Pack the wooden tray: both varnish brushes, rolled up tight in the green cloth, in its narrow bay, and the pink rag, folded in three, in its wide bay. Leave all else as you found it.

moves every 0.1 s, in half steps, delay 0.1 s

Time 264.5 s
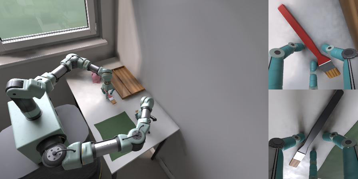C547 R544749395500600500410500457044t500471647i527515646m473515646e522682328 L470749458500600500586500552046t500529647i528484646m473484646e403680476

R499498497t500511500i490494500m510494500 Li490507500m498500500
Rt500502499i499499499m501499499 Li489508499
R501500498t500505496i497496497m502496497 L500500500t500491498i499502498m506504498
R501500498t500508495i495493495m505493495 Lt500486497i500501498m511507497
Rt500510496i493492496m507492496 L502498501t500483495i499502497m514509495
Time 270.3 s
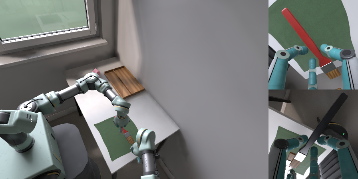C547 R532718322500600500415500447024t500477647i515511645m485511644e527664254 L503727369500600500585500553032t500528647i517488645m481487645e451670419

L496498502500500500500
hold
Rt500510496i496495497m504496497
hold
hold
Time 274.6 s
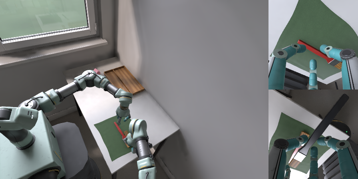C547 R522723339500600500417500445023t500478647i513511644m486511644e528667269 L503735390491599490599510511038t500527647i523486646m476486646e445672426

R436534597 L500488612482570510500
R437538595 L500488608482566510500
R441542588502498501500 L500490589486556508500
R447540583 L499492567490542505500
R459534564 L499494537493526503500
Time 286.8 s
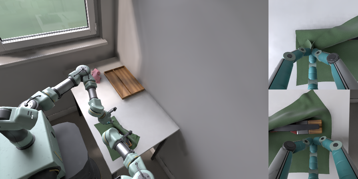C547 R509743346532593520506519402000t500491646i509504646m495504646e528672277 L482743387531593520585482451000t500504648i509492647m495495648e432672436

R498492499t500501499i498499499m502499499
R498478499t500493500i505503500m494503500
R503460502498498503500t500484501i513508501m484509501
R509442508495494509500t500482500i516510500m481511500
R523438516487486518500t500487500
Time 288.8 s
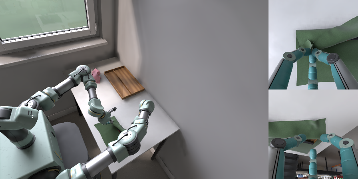C547 R529736363481593468551482416038t500473646i523514646m476513647e512667318 L482743387532593520585481450000t500504648i509492647m495495648e432672436

hold
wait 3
R496498495
hold
hold
hold
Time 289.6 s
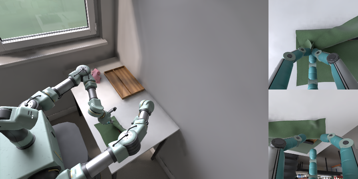C547 R529736363481593468551481416038t500473646i523514646m476513647e513667318 L482743387532593520585481451000t500504648i509492647m495495648e432672436

R498512496
R495526497
R494542499
R494548499
R495548497
R497540498t500504500i497498500m504498500
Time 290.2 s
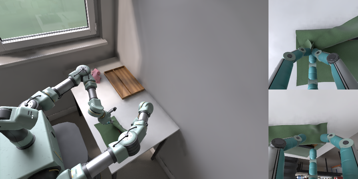C547 R529742363481593468551481416038t500473646i523514646m476513647e513671319 L482743387532593520585481450000t500504648i509492647m495495648e432672436

R497524498
R495510501t500504500i496498500m504498500
R493502500t500504500i496498500m504498500
R492502502t500504500m504498500
R493502500t500504500i497498500m504498500
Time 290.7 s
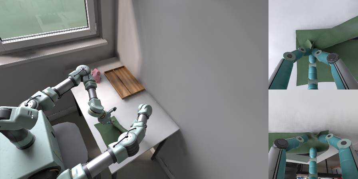C547 R528748364481593468551482416028t500478646i519512646m481511647e512675320 L482743387532593520585481451000t500504648i509492647m495495648e432672436

R493502500t500503501i497498501m504498500
R493500500t500503501i497498501m504498500
R492502502t500503501i497497501m504497500
R492502502t500504500i496497500m505497500
R492502502t500504500i496496500m505497500
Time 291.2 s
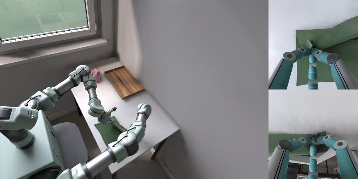C547 R528748365481593468551482416017t500484646i515510647m486508647e512675320 L482743387532593520585481450000t500504648i509492647m495495648e432672436

R493502500t500504501i496497500m505497500
R493502500t500504501i496497500m505497500
R493502500t500504501i496497500m505497500
R493502500t500505500i496496500m506497500
Rt500506500i495495499m507496499
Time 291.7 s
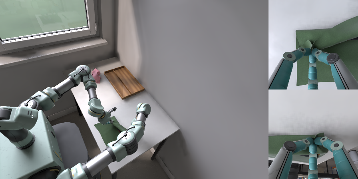C547 R527748366481593468551482416003t500492647i509507647m492505648e511675321 L482743387532593520585481450000t500504648i509492647m495495648e432672436

Rt500502499i498497499m504497498
Rt500508496i491492494m511493493
Rt500513493i484488490m518489489
R495504497t500517491i480486487m522487485
hold
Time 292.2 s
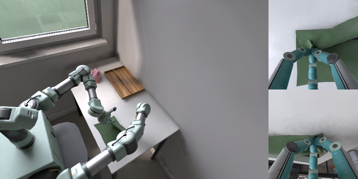C547 R526748367481593468551481416000t500494647i507506647m494505648e511675322 L482743387532593520585481450000t500504648i509492647m495495648e432672436

hold
R496502495
R498494492504502498500
R497484489511506493500
R498470487519510488500
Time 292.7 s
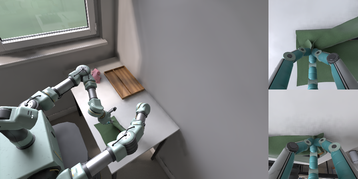C547 R526748366482593469550482416000t500494647i505506647m494505648e511675322 L482743387532593520585481451000t500504648i509492647m495495648e432672436

R498460487523514486500t500512494i488490492m515490490
R498460487522514487500t500508496i492493495m511493493
R499466490519512488500t500508496i491493494m513493493
R499478495513508494500t500510494i489492492m515492490
Rt500512494i487491491m517490489
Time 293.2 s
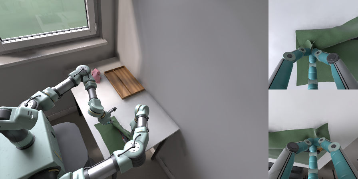C547 R526742365488598483542490410000t500495647i506505647m494504648e519668307 L482743387532593520585481450000t500504648i509492647m495495648e432672436

Rt500508496i491493494m511493493
R497498498500500500500t500509495i489492493m513492491
Rt500508496i492493495m511494493
Rt500503498i497497498m506497497
Rm505497497
hold
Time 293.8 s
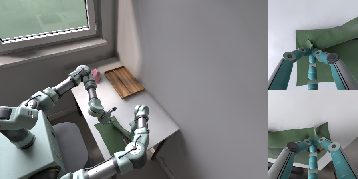C547 R526741365489598486540492409000t500494647i506505648m493504649e520668305 L482743387532593520585481450000t500504648i509492647m495495648e432672436

Ri495496497m506497496
Rm507497496
Rt500504498
R499498497500498500500t500503497i496497497m505498496 L503496499499500502500
R501498498496496502500t500493499i504501499m497503498 L510492503496500502500
R501498498493494503500t500482500i514507500m487508499 L516486508495500504500
R501500498492494505500t500479500i517509500m483511500 L522484511496500507500
R501500498492492505500t500485500m486508500 L523484512496500507500
R504502498491492506500 L523484512496500507500
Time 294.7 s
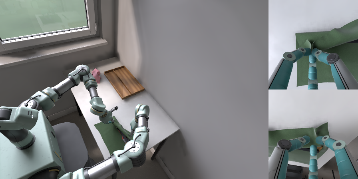C547 R527741365488598483543490410023t500479647i516510647m484510647e519668307 L485741388530594518585482451000t500504648i509492647m495495648e432672436

R504502498490492505500 L522484511496500507500
R504500498490494505500 L522484511496500507500
R501500498491494504500 L522484511496500507500
R502500497492494505500t500501500m500499500 L522484511496500507500
R501504498492492505500 L522484511497500505500
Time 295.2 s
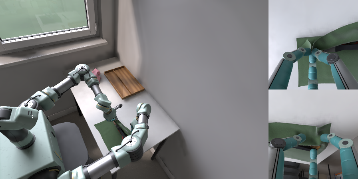C547 R528742365485596476548486413039t500472646i523514647m477514646e516669313 L489739391525596515586485451000t500504648i509492647m495495648e432670436

R502508497492494505500 L518486509497500505500
R499514497 L515488507
R499520497497498501500 L508492502
R499524497
R498526496
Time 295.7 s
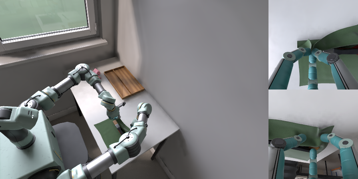C547 R528744365483594471552483416038t500473646i523514647m477513646e514671317 L494736393521597513587488452000t500504648i509492647m495495648e433668435

R498522496 L499496497500500500500
hold
hold
Ri501499500
hold
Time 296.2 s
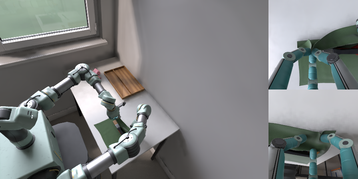C547 R528748365483594471552483416037t500474646i522514646m477513646e513674318 L494736393521597513587488452000t500504648i509492647m495495648e433668435

Rt500498501i501498500
Ri502498500
Rt500501501i499497500m502499500
R498504496t500503501i497497500m504498500
R497506498
R497506498t500504500i496498500m504498500
R497506498t500504500i497498500m504498500
R497504498i497498500m504498500
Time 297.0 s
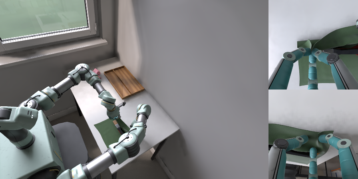C547 R528748365483594471552484416028t500479646i519511646m480512646e513674318 L494736393521597513587488452000t500504648i509492647m495495648e433668435

R497504498t500503501i497498501m504498500 L499498497
R496504500t500503501i497498501m504497500
Rt500503501i497498501m504497500
R496504500t500503501i496497500m504497500
R497504498t500504501i496497500m504498500
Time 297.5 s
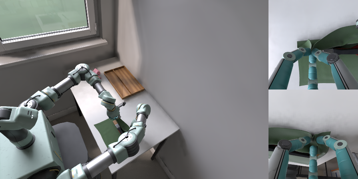C547 R527748366483594471552483416016t500485646i514509646m486508647e512674319 L494736393521597513587488452000t500504648i509492647m495495648e433668435

R496504500t500504500i496497500m504498500
R497504498t500504500i496497500m505498500
R496504500t500504500i496497500m505497500
Ri497497500m505497500
Rt500504501i496496500m505497500
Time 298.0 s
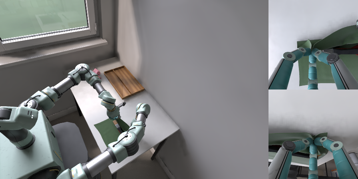C547 R527748367483594471552483416003t500491646i508506647m492505647e512674320 L494736393521597513587488452000t500504648i509492647m495495648e433668435

Rt500504500i500498499m506497499
R496506495t500499500m506496499
R496506495t500504498i495494497m506497497
Rt500508496i488490494m511493493
Rt500513493i483487489m516490487
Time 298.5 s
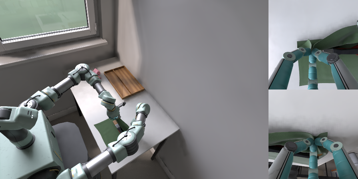C547 R527748367484594471552483416000t500493647i508507647m495504648e512674320 L494736393521597513587488452000t500504648i509492647m495495648e433668435

Rt500514492i482487487m517489486
Rm517489487
R496496491504502498500
R493486489508508495500
R491474485514512492500
R489464484518516490500t500510495i488489492m513492492
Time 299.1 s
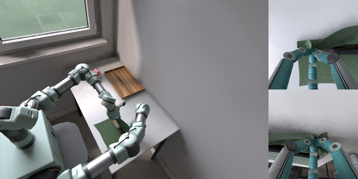C547 R526748367484595472551484415000t500494646i506507647m496503647e513673318 L494736393521597513587488452000t500504648i509492647m495495648e433668435

R489462484519514488500t500507497i492492495m508494495
R489466487518514490500
R492476490m509494494
L498498499
hold
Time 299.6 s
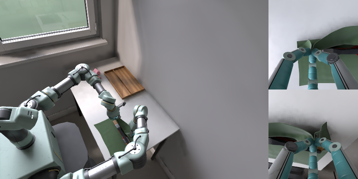C547 R525742365489598486541491409000t500493647i506506647m495503648e520668305 L494736393521597513587488452000t500504648i509492647m495495648e433668435

hold
hold
hold
R497490493506506494500 L498496499
R496482488512514488500 L498494499
R496474484518522483500e522496445 L497492501
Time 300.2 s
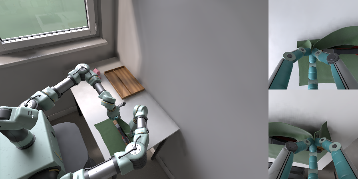C547 R524741364490599486540492409000t500493647i506506647m495503648e520667304 L494736393521597513587488452000t500504648i509492647m495495648e433668435

R494470480521526478500 L498490499
R489470477522528476500 L498490499
R481474474523528474500 L496490500501500498500
R469480470524526472500 L492492498503500495500
R458488465524526472500 L489492495504500493500
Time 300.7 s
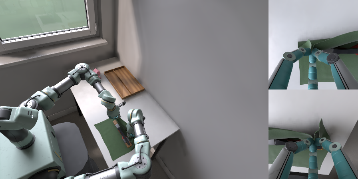C547 R524736361503600500524499403000t500493647i506506647m495503648e525665290 L494735393521597513587488452000t500504648i509492647m495495648e432667435

R450496463523524474500 L484498492505500491500
R450502463522522476500 L480502490505500491500
R454512467516516482500 L477512488505500491500
R458520472511510486500 L474520484504500493500
R465528476508504491500 L471528482506500494500
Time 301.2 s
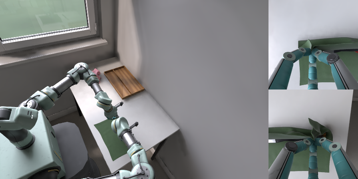C547 R515735354525595516507515401000t500493647i506506647m495503648e527664282 L491735392527595516586484451000t500505648i509492647m495495648e431667436

R468530480504502493500 L469530481506500494500
R470532480503500495500 L469530481504500493500
R471528482503500495500 L471526482503500495500
R480518488 L480518488502500497500
Rt500508496i490493494m511494493
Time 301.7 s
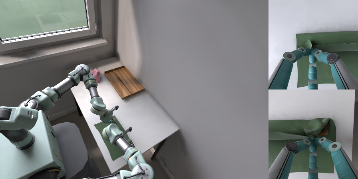C547 R508742350531593519506518402000t500493647i506505647m495503648e527668282 L485742389531593519585482451000t500505648i509492647m495495648e432671436

Rt500509495i489492493m512493492
Rt500511495i487491492m514492491
Rt500512494i485491491m515491490
Rt500513493i484490489m517490488
Rt500514492i483489488m519489487
Rt500508496i490493494m511493493
R500496500t500503498i496496497m506497497
hold
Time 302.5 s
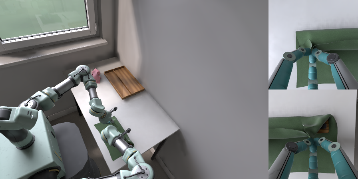C547 R507743349532593520506519402000t500494647i506504647m495503648e527669283 L484743388532593520585482450000t500505648i509492647m495495648e432672436

hold
R498498499m506497496
hold
Ri496496497
Rt500502498i498498497m503499497 Lt500494496i494506496m507505495
Rt500492499i506502499m495504499 Lt500506499i502502498m497500498
Rt500482500i515508500m485510500 Lt500518499i511496499m486494499
Rt500480500i517509500m482511500 Li514494500m482491500
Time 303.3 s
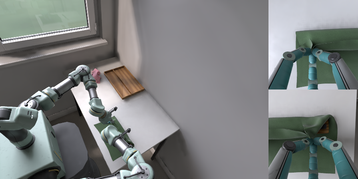C547 R507743349532593520506519402004t500489646i509505646m493505646e527669283 L484743388532593520585482450003t500508647i510493646m493495647e432672436

Lt500517500
Rt500494500i507504500m492504500 Lt500509500
Rt500499500m497501500
Ri500501500
R498498496t500501500 L497498498
R495498492499500502500t500501500m500499500 L491498495499500502500
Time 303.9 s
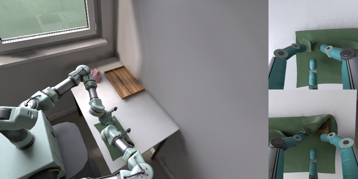C547 R507743349532593520506519402040t500472646i524513646m476515647e527669283 L484743388532593520585482450038t500527647i523487647m476486647e432672436

R491498488498500503500 L488498493497500505500
R491498485497500505500 L486498492496500507500
R489498484496500507500 L486498492496500507500
R492498483496500507500 L486498492497500505500
R491498485496500507500 L485498491497500505500
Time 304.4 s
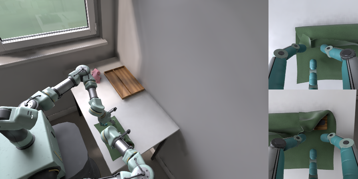C547 R505743347529594518505517402039t500473646i524514646m476514647e527669281 L481743387528594518586484451038t500527647i523487647m476486647e432672436

R489498484496500507500 L485498491497500505500
R489498484497500505500 L485498491496500507500
R491498485497500505500 L487498490496500507500
R492496483496500507500 L486494492496500507500
R490490482495500509500 L485490491495500509500
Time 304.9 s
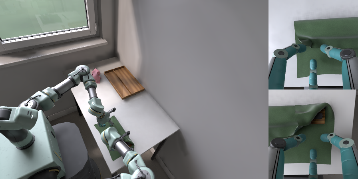C547 R504743344524596515505515401039t500473646i524514646m476514647e528669279 L478743385524596515586486451038t500527647i523487647m476486647e432672436

R484478476493500512500 L477480491493500512500
R478462468490500517500 L464464490490500517500
R466460456484500523500 L448458482486500522500
R450468444482500526500 L431468472483500527500
R443484440483500525500 L426484464483500527500
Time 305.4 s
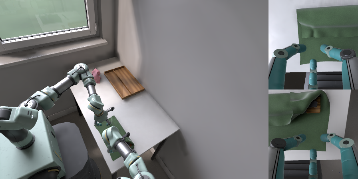C547 R499738337513599508504508400039t500473646i524514646m476514647e528667275 L471738382513599508587493452038t500527647i523487647m476486647e430670437

R446496446488500520500 L434496467486500522500
R460502462491500515500 L453500474491500515500
R478500479
L490498494
hold
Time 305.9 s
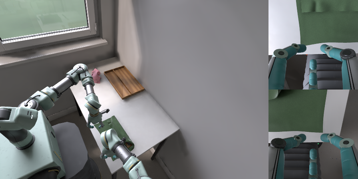C547 R490737328500600500503500400039t500473646i524514646m476514647e528668271 L460737376500600500588500452038t500527647i523487647m476486647e428671438

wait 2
R504494516494496499500
R513490536488492497500
R527484568477484495500
R537480593468478495500
R545476611461474495500
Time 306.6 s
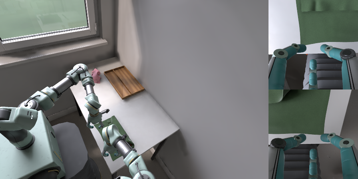C547 R492736333501600494507494400039t500473646i524514646m476514647e527665278 L460737376500600500588500452038t500527647i523487647m476486647e428671438

R548474618459472494500
R544486604465476493500
R541502583472480492500
R536526548483488494500
R532540520492492498500
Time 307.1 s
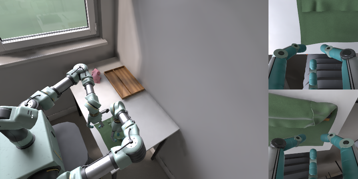C547 R502733355509594467524466409039t500473646i524514646m476514647e515656310 L460737377500600500588500452038t500527647i523487647m476486647e429671438

R529540492
R526528476
R525512466 L499498497
R524504461
R525500459
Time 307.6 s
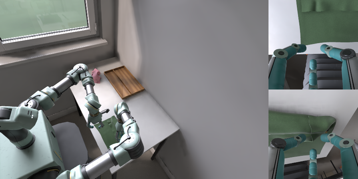C547 R509740355511593464527463411039t500473646i524514646m476514647e515659312 L460737377500600500588500452038t500527647i523487647m476486647e428671438

R526498457
R526498457
R523498455
R519498450
R511500448
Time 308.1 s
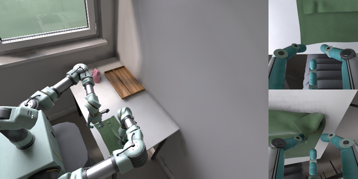C547 R514740346511593464527463411039t500473646i524514646m476514647e519658303 L460737377500600500588500452038t500527647i523487647m476486647e428671438

R503502445
R497504444
R491502441
R489502442
R483500440
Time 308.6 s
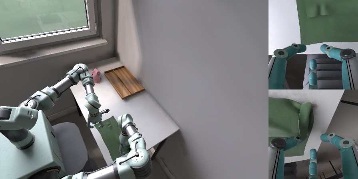C547 R515741335511593465527463411039t500473646i524514646m476514647e523658293 L460737377500600500588500452038t500527647i523487647m476486647e428671438

R475494440
R464474448
R451456461502502501500
R436452482515512502500
R421464499530522504500
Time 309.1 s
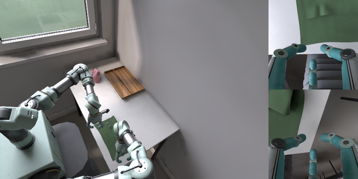C547 R511740324511593465527463411039t500473646i524514646m476514647e525655283 L460737376500600500588500452038t500527647i523487647m476486647e428671438

R416488515542530507500
R420506519549534509500
R435516519544530508500
R451512515535524507500
R471506508520514505500
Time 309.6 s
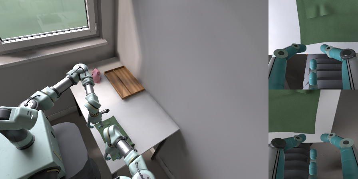C547 R493736326503600491509491401039t500473646i524514646m476514647e527662273 L460737376500600500588500452038t500527647i523487647m476486647e428671438

hold
hold
hold
hold
R497514501 L496514500
R496532502 L493530500
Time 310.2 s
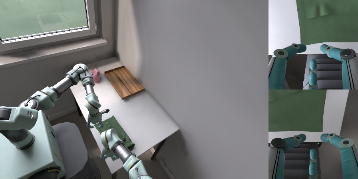C547 R490737328500600500503500400039t500473646i524514646m476514647e528665271 L460737376500600500588500452038t500527647i523487647m476486647e428671438

R495546504 L489546503
R497548505 L491548504
R498546503 L492546502
R498538503t500504500i497498500m504498500 L496538500t500495500i496502500m505503500
R496524502t500505500i496498500m505497500 L499524497t500494500i495503500
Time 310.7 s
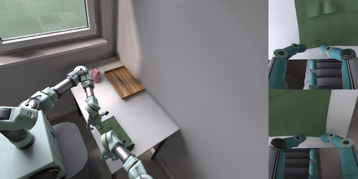C547 R489746329500600500503500400039t500473646i524514646m476514647e528672273 L459746377500600500588500452038t500527647i523487647m476486647e428677439

R498510503t500505500 L503510495t500494500m505503500
R498504503t500504500i497498500m505497500 L505504496t500495500i496503500m505503500
R500504504t500504500i497498500m505497500 L505504496t500495500i496503500m505503500
R499502506t500504500i497498501 L505504496t500495500i496502500m505503500
R499502506t500504501i497498501m505497500 L505504496t500495500i496502500m505503500
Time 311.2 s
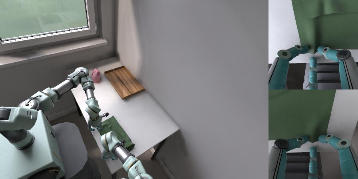C547 R489749330500600500503500400026t500479646i519511646m483510647e528674274 L459748376500600500588500452023t500520647i517490647m483490647e429679438

R499502506t500504501i497498501m504497500 L505504496t500495500i496502500m505503500
R499504506t500504500i497498500m505497500 L505504496t500495500i496502500m505503500
R499504506t500505500i496497500m505497500 Lt500495500i496502500m505503500
R499504506t500505500i496497500m505497500 L502502497t500495500i496503500m505503499
Rm505497500 L504502498t500495500i496503500m505503499
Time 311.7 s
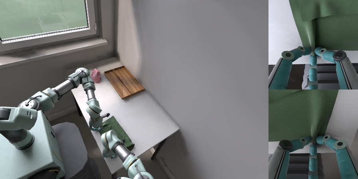C547 R489749332500600500503500400014t500485646i514509646m488507647e528674276 L461748376500600500588500452010t500513646i512493646m490494647e430679437

R498504503t500504500i497498500m505497499 L505504496t500501500i496503500m505503500
R498504503t500504500i497498500m505497499 L505504496i496503500
R500504504t500504500i497498500m505497500 L505504496i500501500m506503499
Rt500504500i497498500 Lt500494498i493503496m507504495
R499504502t500505500i496497500m505496499 Lt500488495i487507492m513508491
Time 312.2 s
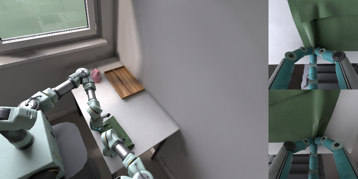C547 R489748333500600500503500400002t500491647i510506646m494505647e528674277 L462748375500600500588500452004t500512647i509495648m493496648e431679437

Rt500506500i495497500 Lt500485493i482509488m517510487
R500504500t500501499i494496499m502497498 L501500498
R505492503t500507496i492495495m509492494 L506488501
R510476506t500513493i486491491m516488490 L511472505
R517456510499500502500t500518491i481489487m521486485 L519454511497500501500
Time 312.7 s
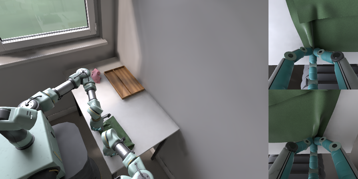C547 R489748334500600500503500400000t500492648i508505648m495504648e528673278 L463748375500600500588500452001t500509646i508495646m494496647e431679436

R524442515498500503500t500517491i481489487 L526442516498500503500
R536438522496500507500 L535438524495500509500
R548438529493500512500 L546438528493500512500
R556442534491500515500m518486486 L556444534491500515500
R562448540490500517500 L563450539490500517500
